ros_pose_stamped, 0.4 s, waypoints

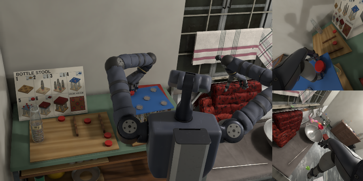R 522 -398 303, 0 0 -100, 38 -92 0, 96, tips 15 -12 123, 21 106 124, 4 106 125, -12 107 122, -28 104 102. L 544 196 255, -1 0 -100, 43 -90 0, 46, tips 15 -16 124, 24 -76 125, 6 -77 125, -10 -40 66, -21 -39 59. Base. Camera -1039 298 1255, 84 -7 -53, -5 -100 5
right_pose: {position: {x: 0.5221, y: -0.3976, z: 0.3029}, orientation: {x: 0.981, y: 0.195, z: -0.002, w: 0.001}}
right_gripper: {position: 0.0960}
right_thumb: {thumb_x: 0.0152, thumb_y: -0.0123, thumb_z: 0.1230}
right_index: {index_x: 0.0208, index_y: 0.1061, index_z: 0.1241}
right_middle: {middle_x: 0.0040, middle_y: 0.1062, middle_z: 0.1255}
right_ring: {ring_x: -0.0124, ring_y: 0.1066, ring_z: 0.1219}
right_little: {little_x: -0.0281, little_y: 0.1044, little_z: 0.1022}
left_pose: {position: {x: 0.5439, y: 0.1963, z: 0.2550}, orientation: {x: -0.976, y: -0.219, z: 0.003, w: 0.000}}
left_gripper: {position: 0.0457}
left_thumb: {thumb_x: 0.0151, thumb_y: -0.0159, thumb_z: 0.1244}
left_index: {index_x: 0.0237, index_y: -0.0764, index_z: 0.1254}
left_middle: {middle_x: 0.0062, middle_y: -0.0768, middle_z: 0.1252}
left_ring: {ring_x: -0.0099, ring_y: -0.0400, ring_z: 0.0657}
left_little: {little_x: -0.0211, little_y: -0.0393, little_z: 0.0594}
base: {forward: 0.0000, left: 0.0000, turn_left: 0.000}

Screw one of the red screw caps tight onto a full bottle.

right_pose: {position: {x: 0.5223, y: -0.3977, z: 0.3027}, orientation: {x: 0.981, y: 0.192, z: -0.001, w: -0.001}}
right_thumb: {thumb_x: 0.0149, thumb_y: -0.0120, thumb_z: 0.1231}
right_index: {index_x: 0.0207, index_y: 0.1059, index_z: 0.1242}
right_middle: {middle_x: 0.0040, middle_y: 0.1059, middle_z: 0.1257}
right_ring: {ring_x: -0.0124, ring_y: 0.1067, ring_z: 0.1219}
left_pose: {position: {x: 0.5442, y: 0.1968, z: 0.2550}, orientation: {x: -0.976, y: -0.219, z: 0.003, w: 0.000}}
left_gripper: {position: 0.0233}
left_thumb: {thumb_x: 0.0152, thumb_y: -0.0195, thumb_z: 0.1245}
left_index: {index_x: 0.0238, index_y: -0.0719, index_z: 0.1254}
left_middle: {middle_x: 0.0061, middle_y: -0.0681, middle_z: 0.1252}
left_ring: {ring_x: -0.0101, ring_y: -0.0402, ring_z: 0.0650}
left_little: {little_x: -0.0217, little_y: -0.0395, little_z: 0.0593}
base: {forward: 0.0000, left: 0.0000, turn_left: -0.001}
